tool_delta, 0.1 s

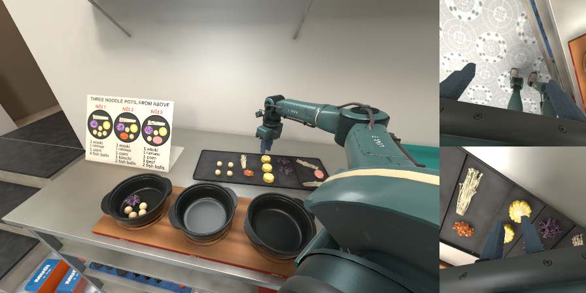R 202 449 622, -1 100 1, 79 0 61, 27. L -499 282 128, 0 100 0, 79 0 62, 110. Base. Head -38 35. Camera 524, 0 57 82, 100 0 0

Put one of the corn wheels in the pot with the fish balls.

R500508501499501499500 L500500500 B500500500
